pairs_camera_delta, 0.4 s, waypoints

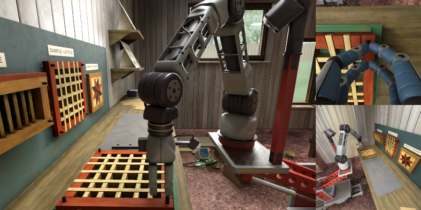R 8 210 454, 1 98 22, -1 22 -98, 0, tips 18 -5 146, 18 7 147, -18 6 146, -18 -6 146. Camera 1245, 0 -97 -23

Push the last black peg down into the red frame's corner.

position x=+0 y=+14 z=+4 rotation rx=+0.5 ry=+0.0 rz=+0.0 thumb thumb_x=+0 thumb_y=+5 thumb_z=-2 index index_x=+0 index_y=-11 index_z=-5 middle middle_x=+0 middle_y=-7 middle_z=-3 ring ring_x=+0 ring_y=+8 ring_z=-4
